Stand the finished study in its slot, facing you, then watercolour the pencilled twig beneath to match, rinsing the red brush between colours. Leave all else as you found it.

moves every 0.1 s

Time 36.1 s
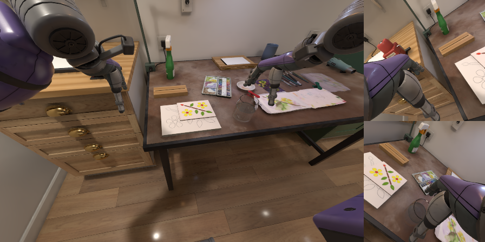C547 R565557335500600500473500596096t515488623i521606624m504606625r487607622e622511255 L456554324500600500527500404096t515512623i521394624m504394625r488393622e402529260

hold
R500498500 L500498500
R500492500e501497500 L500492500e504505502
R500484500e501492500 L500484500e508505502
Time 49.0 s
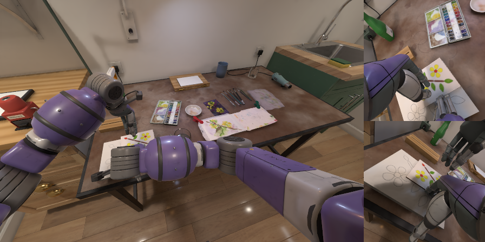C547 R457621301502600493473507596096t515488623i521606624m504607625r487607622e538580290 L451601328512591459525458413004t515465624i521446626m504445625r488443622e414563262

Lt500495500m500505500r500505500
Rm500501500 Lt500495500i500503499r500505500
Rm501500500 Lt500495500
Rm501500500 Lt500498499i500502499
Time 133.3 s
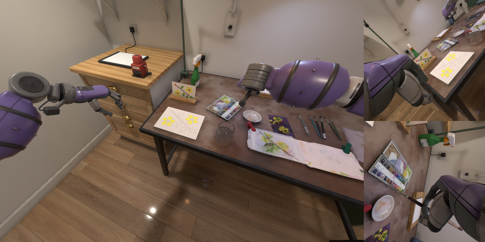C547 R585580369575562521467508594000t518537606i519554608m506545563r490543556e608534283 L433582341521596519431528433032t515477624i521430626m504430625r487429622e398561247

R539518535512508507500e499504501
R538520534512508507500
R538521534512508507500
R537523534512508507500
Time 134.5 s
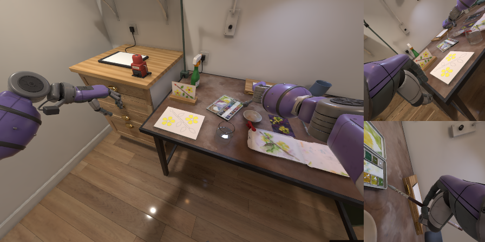C547 R618606399568569525495470595000t518537606i519554608m506545563r490543556e591550294 L433582341520596519431528433032t515477624i521430626m504430625r487429622e398561247

R499501500
hold
R500501500
R498505501
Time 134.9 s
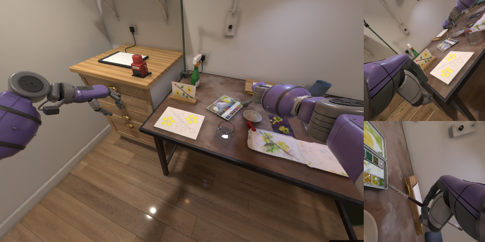C547 R618606399568569526494470595000t518537606i519554608m506545563r490543556e591550294 L433582341521596519431528433032t515477624i521430626m504430625r487429622e398561247

R497508501
R498508501
R500506500
R500505500
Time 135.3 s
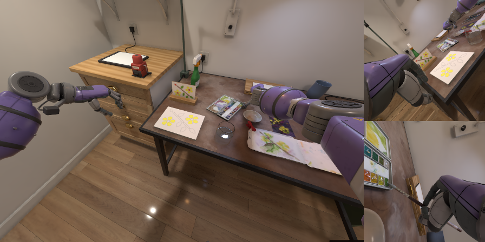C547 R617609399568569526494470595000t518537606i519554608m506545563r490543556e589552295 L433582341521596519431528433032t515477624i521430626m504430625r487429622e398561247

R501504500
hold
hold
hold
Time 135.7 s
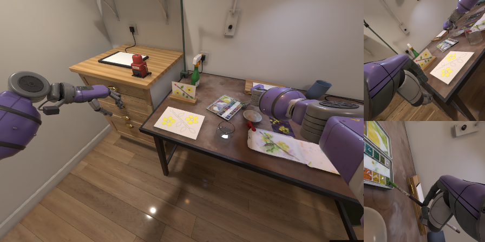C547 R618610399568569526494470595000t518537606i519554608m506545563r490543556e588553295 L433582341521596519431528433032t515477624i521430626m504430625r487429622e398561247

hold
hold
hold
hold
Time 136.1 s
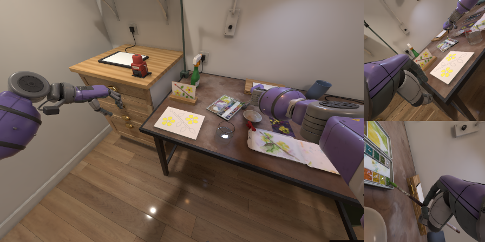C547 R617610399568569526494470595000t518537606i519554608m506545563r490543556e588553295 L433582341521596519431528433032t515477624i521430626m504430625r487429622e398561247

hold
hold
hold
hold
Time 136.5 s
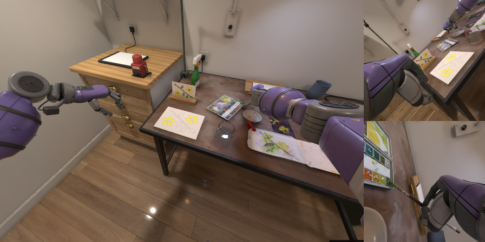C547 R617610399568569526494470595000t518537606i519554608m506545563r490543556e588553295 L433582341521596519431528433032t515477624i521430626m504430625r487429622e398561247

hold
hold
R500489500
R498478500e512484497
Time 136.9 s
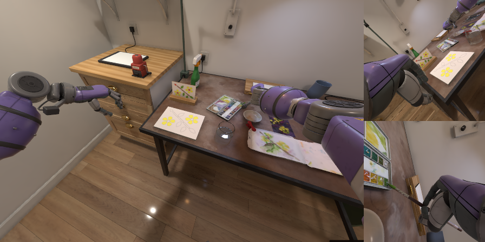C547 R617607399568569526494470595000t518537606i519554608m506545563r490543556e589552294 L433582341521596519431528433032t515477624i521430626m504430625r487429622e398561247

R493472499499499500500
R484476498498498501500
R470484497496496502500
R458493496494494502500
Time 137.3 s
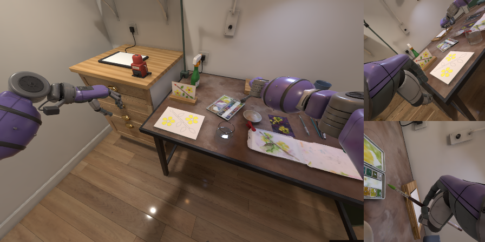C547 R608599398566571526490474596000t518537606i519554608m506545563r490543556e594545293 L433582341521596519431528433032t515477624i521430626m504430625r487429622e398561247

R449498495493493502500
R445500494493493502500e494495505
R443501494493493503500e491495508
R443501494493493503500e488497509
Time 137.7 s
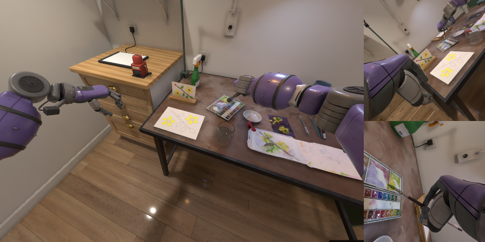C547 R585599396560576525481483597000t518537606i519554608m506545563r490543556e593543295 L433582341521596519431528433032t515477624i521430626m504430625r487429622e398561247

R443502494493493502500e485499510
R443500495493492502500e482499511
R443502495493492502500e480500511
R442502495493493503500e477500512
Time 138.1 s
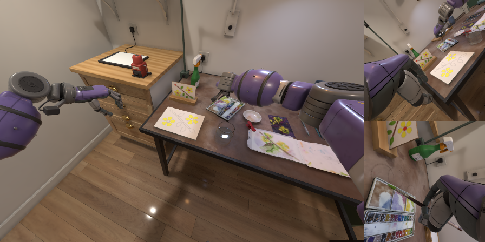C547 R564600394556579524472491596000t518537606i519554608m506545563r490543556e586543299 L433582341520596519431528433032t515477624i521430626m504430625r487429622e398561247

R441503494493493503500e474500513
R442501494493493503500
R441502494493492502500
R445503495493493502500
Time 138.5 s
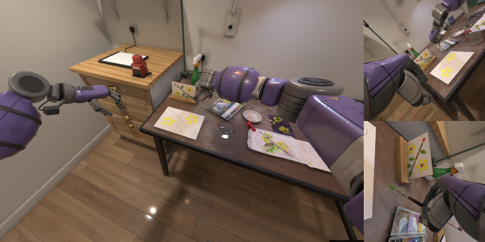C547 R536601391550584521461500592000t518537606i519554608m506545563r490543556e574544305 L433582341520596519431528433032t515477624i521430626m504430625r487429622e398561247

R452507495494494502500
R462512496496495502500
R478518498498497501500
R491520499499499501500e489506501
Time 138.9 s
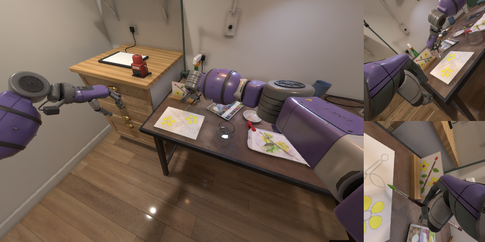C547 R522607390547586519456504589000t518537606i519554608m506545563r490543556e563547307 L433582341520596519431528433032t515477624i521430626m504430625r487429622e398561247

R498514500
R499505500
hold
hold
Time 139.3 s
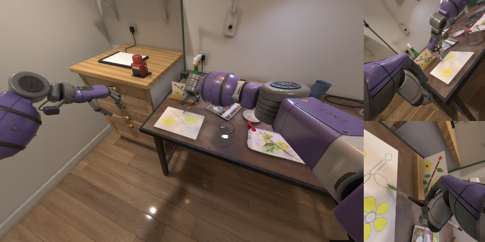C547 R522609390547586519455504589000t518537606i519554608m506545563r490543556e561547307 L433582341521596519431528433032t515477624i521430626m504430625r487429622e398561247

R501503500
R501507499
R501508500
R501507501500499500500
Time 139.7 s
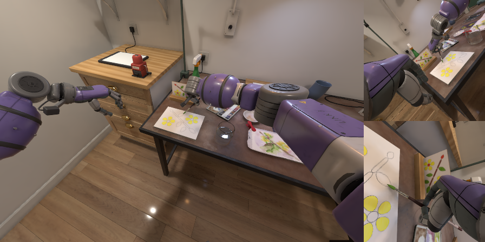C547 R522612390547586519455504589000t518537606i519554608m506545563r490543556e561548307 L433582341521596519431528433032t515477624i521430626m504430625r487429622e398561247

R499504504
R496501506
R490499503
R486500496
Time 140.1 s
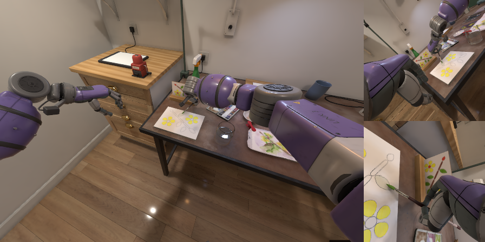C547 R519612391547586520455504589000t517537606i519554608m506545563r490543556e558549307 L433582341521596519431528433032t515477624i521430626m504430625r487429622e398561247

R489500490
R495500487
R504500490
R510500496
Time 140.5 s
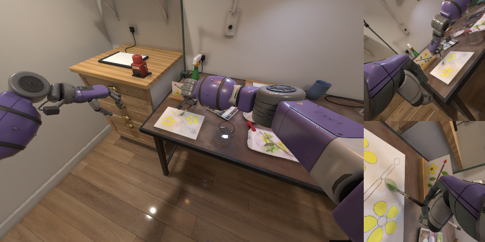C547 R518612387547586520455504589000t517537606i519554608m506545563r490543556e560549307 L433582341521596519431528433032t515477624i521430626m504430625r487429622e398561247

R510500504
R507499508
R502495504
R498490497
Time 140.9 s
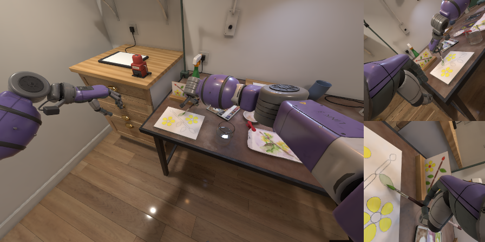C547 R521612388547586520455504589000t517537606i519554608m506545563r490543556e562549307 L433582341521596519431528433032t515477624i521430626m504430625r487429622e398561247

R496489484
R495492472e516494499
R495499466
R494505467
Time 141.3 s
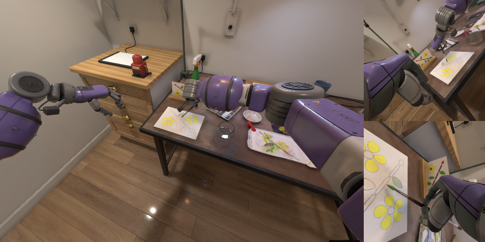C547 R519608379547586520455504589000t517537606i519554608m506545563r490543556e568547306 L433582341521596519431528433032t515477624i521430626m504430625r487429622e398561247

R497510477
R499511489t502511495
R496508496
R491504496
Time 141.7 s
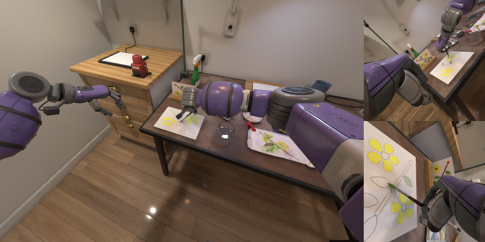C547 R517612372547586520455504589000t518537606i519554608m506545563r490543556e569549305 L433582341521596519431528433032t515477624i521430626m504430625r487429622e398561247

R490500490
R494500484
R501500487
R506500494
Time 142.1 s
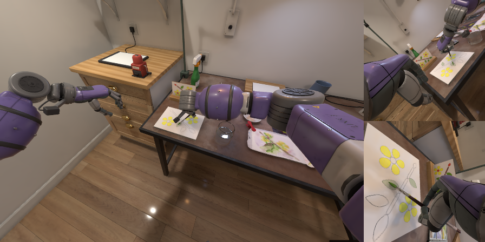C547 R515612367547586520455504589000t518537606i519554608m506545563r490543556e570550304 L433582341521596519431528433032t515477624i521430626m504430625r487429622e398561247

R508500503
R509500509
R504500512
R498499511
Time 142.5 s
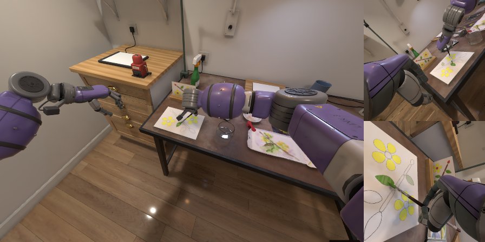C547 R518612371547586520455504589000t518537606i519554608m506545563r490543556e571550304 L433582341521596519431528433032t515477624i521430626m504430625r487429622e398561247

R496495504
R500490497e502492502
R510492485
R517497476
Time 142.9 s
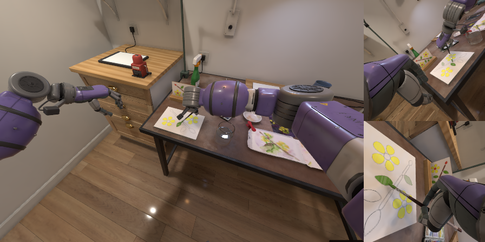C547 R520610367547586520455504589000t518537606i519554608m506545563r490543556e573548304 L433582341521596519431528433032t515477624i521430626m504430625r487429622e398561247

R515500479
R508500489
hold
hold
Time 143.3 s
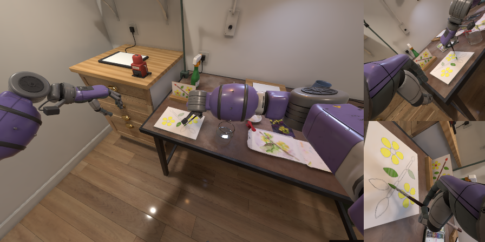C547 R523610363547586520455504589000t518537606i519554608m506545563r490543556e578548302 L433582341521596519431528433032t515477624i521430626m504430625r487429622e398561247

R500500500
hold
R500499501
R498496506
